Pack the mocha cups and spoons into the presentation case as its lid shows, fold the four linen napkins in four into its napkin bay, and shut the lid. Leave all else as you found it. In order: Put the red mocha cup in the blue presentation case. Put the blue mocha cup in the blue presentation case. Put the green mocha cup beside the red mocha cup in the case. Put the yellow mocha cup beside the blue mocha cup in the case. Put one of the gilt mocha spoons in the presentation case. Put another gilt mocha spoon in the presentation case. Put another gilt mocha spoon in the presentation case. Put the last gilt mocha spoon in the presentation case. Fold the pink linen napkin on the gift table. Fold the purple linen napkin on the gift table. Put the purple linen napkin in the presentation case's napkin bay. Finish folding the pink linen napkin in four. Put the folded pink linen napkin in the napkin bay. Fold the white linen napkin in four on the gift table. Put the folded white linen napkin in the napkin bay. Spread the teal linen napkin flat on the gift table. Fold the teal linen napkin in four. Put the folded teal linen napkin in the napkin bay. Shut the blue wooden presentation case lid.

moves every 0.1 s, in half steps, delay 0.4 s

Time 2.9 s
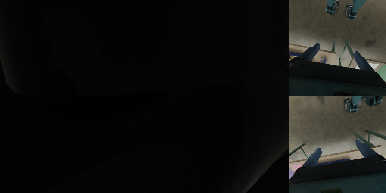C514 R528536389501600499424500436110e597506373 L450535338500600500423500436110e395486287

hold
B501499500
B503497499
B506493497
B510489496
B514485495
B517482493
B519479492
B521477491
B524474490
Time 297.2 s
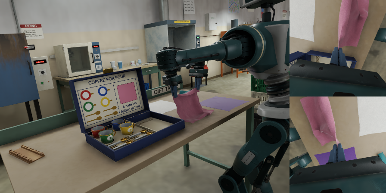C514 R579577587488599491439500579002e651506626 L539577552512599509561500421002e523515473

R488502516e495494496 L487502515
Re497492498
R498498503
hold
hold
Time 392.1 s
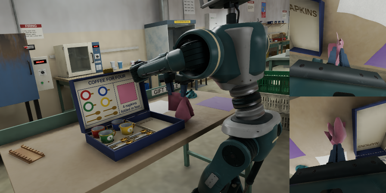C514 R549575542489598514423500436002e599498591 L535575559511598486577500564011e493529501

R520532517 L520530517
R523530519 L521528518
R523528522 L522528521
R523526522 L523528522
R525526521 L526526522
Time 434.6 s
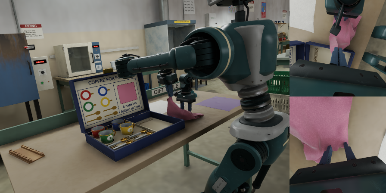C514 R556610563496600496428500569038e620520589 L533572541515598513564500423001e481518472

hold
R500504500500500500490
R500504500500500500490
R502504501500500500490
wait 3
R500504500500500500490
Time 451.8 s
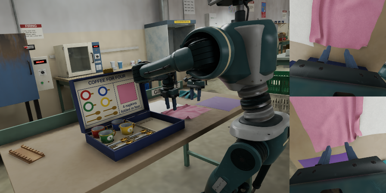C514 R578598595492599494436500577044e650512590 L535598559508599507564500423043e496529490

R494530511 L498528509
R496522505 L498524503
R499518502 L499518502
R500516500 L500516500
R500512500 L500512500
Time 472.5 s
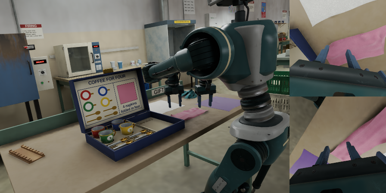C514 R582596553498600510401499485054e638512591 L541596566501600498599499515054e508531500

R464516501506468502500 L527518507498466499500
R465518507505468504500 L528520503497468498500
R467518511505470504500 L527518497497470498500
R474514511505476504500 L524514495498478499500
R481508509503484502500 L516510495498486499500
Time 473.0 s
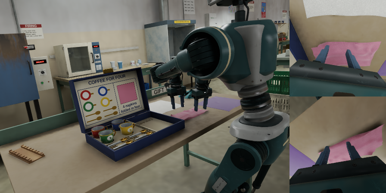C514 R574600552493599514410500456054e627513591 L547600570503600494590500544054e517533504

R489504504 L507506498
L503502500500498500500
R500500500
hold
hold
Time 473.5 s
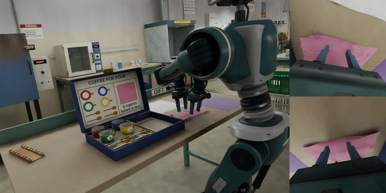C514 R567604554487598516423500436054e622514590 L553604570506600493577500564054e521536505

R500502500 L500502500
R500506500 L500506500
R500510500 L500510500
R500512500 L500512500
R500514500 L500514500
R500516500 L500516500
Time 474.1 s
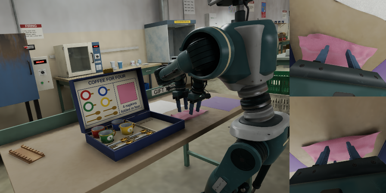C514 R566605554487598516424500436054e622514590 L553605570506600493577500564054e521536505

R500516500 L500516500
R500514500 L500516500
R500510500 L500512500
hold
R502508501 L498508499
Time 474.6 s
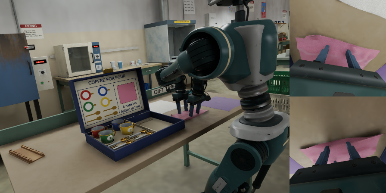C514 R566608554487598516423500436054e621516590 L553608570506600493577500564054e523538505

hold
hold
R502508501500500500490 L500508500498500499490
R503508500500500500490 L500508500498500499490
R503508500498500499490 L498508499499500502490
R503508500500500497490 L498508499499500502490
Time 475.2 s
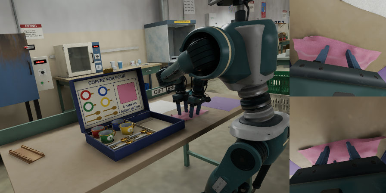C514 R566609554486598516424500436054e621517589 L553610570506600494577500564054e523538505

R502508501 L498508499500500500490
hold
R502508501498500499490 L497508498497500500490
R502508501498500499490 L497508498497500500490
R503508502500500500490 L498508499500500500492
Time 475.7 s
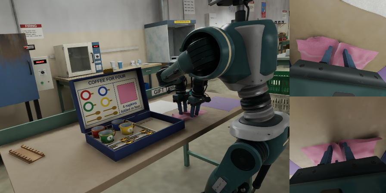C514 R566609554486598516424500435034e621517589 L554610570506600494577500564032e523538505

R503508502500500500490
L496508499
L496508499497498500500
R503508500500502497492 L497508498497498500492
R503508500500502497492 L497508498499500502492
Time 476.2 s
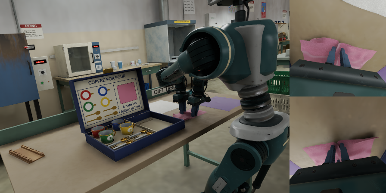C514 R566609554486598516424500435015e621517589 L554610570506600494577499564016e523539505

L496508499500500500494
L496508499498500499494
hold
hold
hold
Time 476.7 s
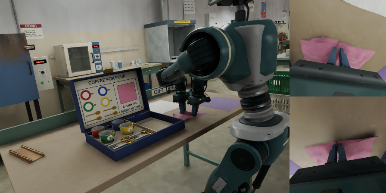C514 R566609554487598516423500436006e621517589 L554610570506600494577500564009e523539505

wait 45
R503506500
L497506500
R502502501 L497502500
R503498500 L497498500
R503492500500500500495 L498492499
R500486500 L498484499
R500480500 L500478500
R500474500 L500474500
R500472500 L500474500
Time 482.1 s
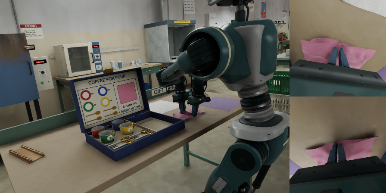C514 R566609554487598516423500436005e621517589 L553609570506600493577500564008e523538505

R500476500 L500476500
R500482500e502484501 L500482500
R500490500e499484502 L500488500
R500496500e499490502
R498498499
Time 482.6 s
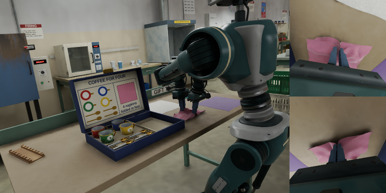C514 R567604554487598516423500436001e622514590 L553604570506600493577500564008e521536505

hold
R500500500
R500500500 L500498500
R500496500 L499494502
R498490499 L497488500
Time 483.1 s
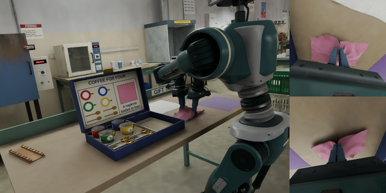C514 R567601554487598516423500436001e622511590 L553601569506600493577500564008e520535505

R497478498 L496480499
R496468499 L496470499
R496464499 L496464499
R496464499 L494462501
R494464498 L493462500
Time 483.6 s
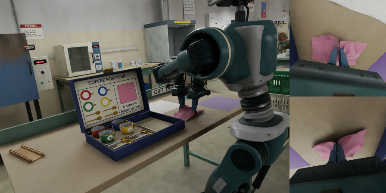C514 R566599554487598516423500436001e622510590 L553599570506600493576500564008e520534505

R492464497 L491464498
R492462497 L491464498
R492462497 L491462498
R492464497 L491464498
R492468497 L491466498
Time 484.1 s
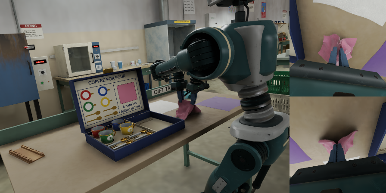C514 R565590554487598516423500436001e623505590 L551590569506600493577500564008e517530505

R494476498 L494476498
R496484499 L496484499
R498492499 L498492499
hold
hold
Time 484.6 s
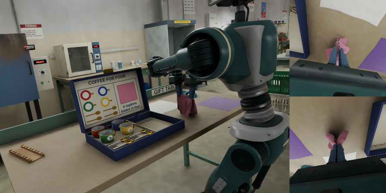C514 R563580553487598516423500436001e623499589 L549580569506600493576500564008e514525505

hold
hold
hold
hold
hold
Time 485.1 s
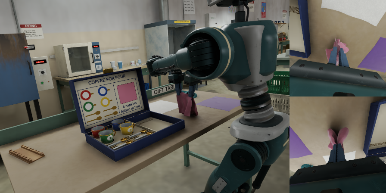C514 R562579553487598516423500436001e623498589 L549579569506600493576500564008e513524505

R503502502 L504502505
R510502507 L508502509
R517504515 L515504513
R523506519 L520506520
R526506522 L525506523
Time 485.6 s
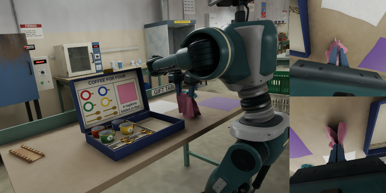C514 R562579553487598516423500436001e623498589 L549579569506600493576500564008e513524505

R526508522 L525508523502500501500
R521512515 L519512519
R513516510 L509516512
R500520500e492504501 L499520502
R492524491 L489524492
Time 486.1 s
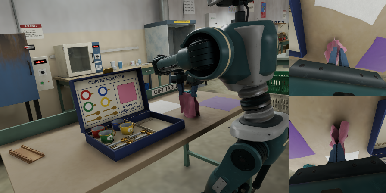C514 R567580557487598516423500436001e630499590 L554580573506600492577500564008e519524508

R483526485 L482524487501500498500
R479524482501500498500 L479524482502500497500
R475518479502500497500 L477520481
R477516478502500497500 L475518479502500497500
R477516478502500497500 L475516479504500495500
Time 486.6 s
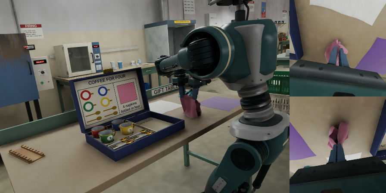C514 R568585558487598516423500436001e631501590 L555585574506600493577500564008e523525509

R477516478502500497500 L475516479504500495500
R475516477504500495500 L475516479504500495500
R475516477504500495500 L474516478
R475516477502500497500 L474516478502500497500
R477514478502500497500 L475514479505500496500
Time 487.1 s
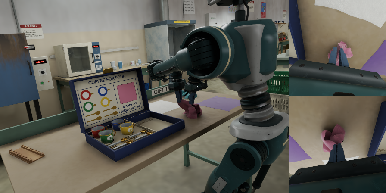C514 R562590553489598519423504436001e619505589 L549590569509600496577496564008e513529503

R477514478504500495500 L475514479505500496500
R475514477504500495500 L474514478504500495500
R475512477504500495500 L474514478504500495500
R475512477504500495500 L474512478504500495500
R475512477504500495500 L474512478504500495500
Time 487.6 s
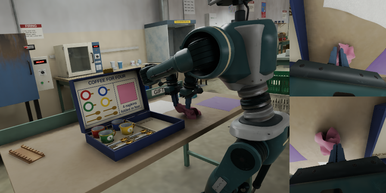C514 R556594547493597521424509436001e607508585 L542594563512599499576491564008e504533496

R475514477502500497500 L474512478504500495500
R475514477502500497500 L474514478504500495500
R475512479504500495500 L473512480504500495500
R475510479504500495500 L474512481502500497500
R478510479502500497500 L477512481504500498500
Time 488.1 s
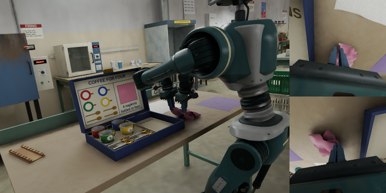C514 R549598541498597525424514437001e595512580 L535598557517599502576486564008e497536488

R485510484502500497500 L483510485504500498500
R490506490 L487506490
hold
R500500497
hold
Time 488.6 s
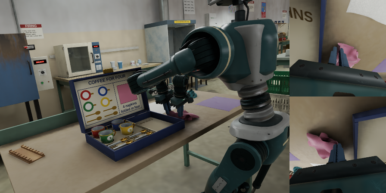C514 R543601535501596528424519437001e586515573 L529601552520598506575481563008e491538480

hold
R500500500
R500502500 L498500499
R498504499499500502500 L497504498
R496508495498500503500 L495508496499500502500
R493514492496500505500 L492514494496500505500
R493516492496500505500 L492516494495500506500
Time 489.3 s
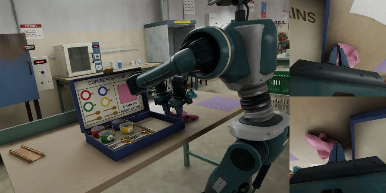C514 R542602534501596528425520437001e584516571 L528602551521598506575480563008e490538478

R495512494 L494512495
R495508496499500502500 L495508496499500502500
hold
hold
hold
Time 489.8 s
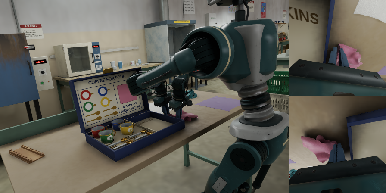C514 R540604533498597526424516437001e584518571 L527605549517598503576484563008e490539478

R500500500498500499534 L500498500498500499527
hold
R500500500500500500500
L497502498499500502500
hold
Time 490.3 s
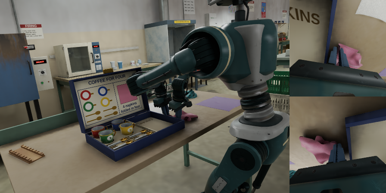C514 R540605533498597526424515437001e584519571 L526605549517598503576485563010e490539478

hold
L495504496
hold
hold
R498490499499500502500 L495494496
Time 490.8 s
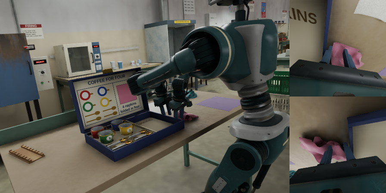C514 R540605533498597525424515437035e584519571 L527605550517598503576485563034e490539479

R500478500 L497482498498500503500
R503460502498500503500 L496460499496500505500
R510448503496502505500 L503446502496502505500
R520450507494508505500 L503448502498508506500
R526458512489516504500 L502458501497516508500
R537468517489524502500 L501470498498522509500
R545476520489530502500e549484531 L502476497501526508500e499490504
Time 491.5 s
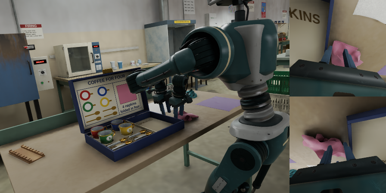C514 R540599533496597524424512436035e585516572 L526599549515599501576488563035e490537479

R546480522489532502500 L501480496502528507500e498488503
R546482522487532500500 L500480497501528508500
R546482522487530500500 L500482497501528508500
R543482522487530500500 L501482496501528508500
R538486523489530502500 L500484493502528507500
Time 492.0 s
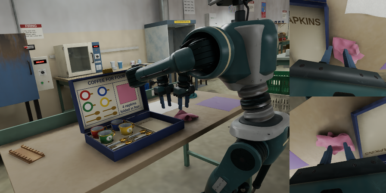C514 R549590537497599516413505452035e596510580 L526590549508600499587493549035e489531482

R532490524492530501500 L499486492504530505500
R528496526494528501500 L500490490503532502500
R523500527496528499500 L501492486503532500500
R520504527496528499500 L501494486503532500500
R517504527497528500500 L501494486503534500500
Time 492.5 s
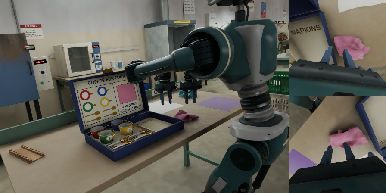C514 R560585543498600506402500478035e613508588 L526585548501600500597499524035e489527483

R517504527497528500500 L501494486503534500500
R517504527497528500500 L502494484504532498500
R517502527497528500500 L502494484504532498500
R517502527496528502500 L501494486503532500500
R517504527496528502500 L501494486503532500500
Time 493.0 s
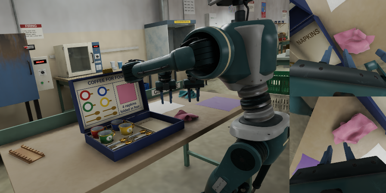C514 R566585550499600502400499504035e625509590 L527583544501600503600499494035e486525479

R517504527496528499500 L502494484503534500500
R515502526496528499500 L501494486503534500500
R515502526497528500500e530498500 L501494486503532500500
R515504526497526500500e530498500 L503494485504532498500
R517502525497524500500e531500498 L501494486504530498500
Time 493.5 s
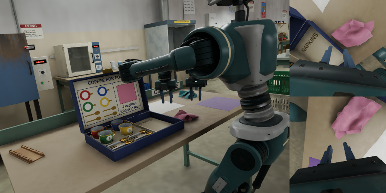C514 R570586557498600499404499529035e635510591 L527581540503600506594499465035e483524475

R511502518497518500500e523500499 L500496490501522498500
R506500512499512502500 L500498493500514500500
R504502505500506500500
hold
R500500500
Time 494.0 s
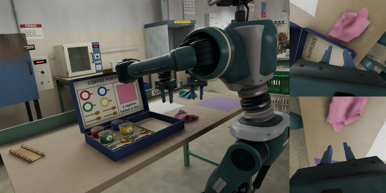C514 R575587564498600496414500551035e643511591 L527580537506600508580500439035e481523471

hold
R498500499500500500495
R496506495500504500500
R493514492500510500500
R486526485500518500500
R479536477500524500500
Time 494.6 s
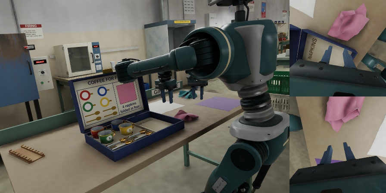C514 R575587565498600496416500555035e645510591 L527580536506600508577500436035e480523470

R477542471501528498500
R477542471503528500500
R477544473503528500500
R479544477500526500500
R485540484500516500500
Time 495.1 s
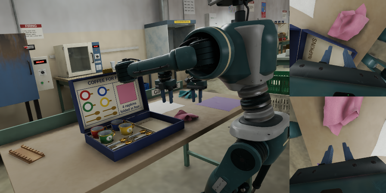C514 R572592562497600496423500564030e640513591 L527580536506600508577500436035e480523470

R490536490
R495532494
R498526496e491508498
R498520499
R497514500
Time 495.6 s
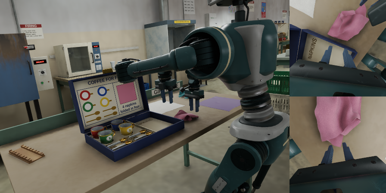C514 R567603555498600498440500580030e630521590 L527580536506600508577500436035e480523470

R500510500
R500506500
hold
hold
R500506500500500500490
